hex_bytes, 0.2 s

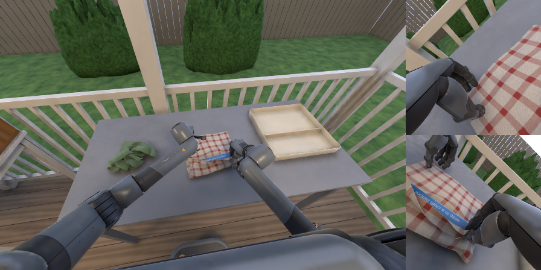R 149 623 395, -5 99 13, -27 -14 95, 0, tips 14 38 124, 24 49 124, 6 53 126, -13 49 121. L -68 642 497, 1 100 2, 1 2 -100, 39, tips 17 -19 124, 26 -75 124, 6 -75 124, -15 -75 121. Base. Head -8 50. Camera 1476, 0 77 64, 100 0 0

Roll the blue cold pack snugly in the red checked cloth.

80082180C800800800F987E06C187A80D8E684780089882B7F883B7FE80080080080080080096C800800800800800800800800800800800800800800800800800
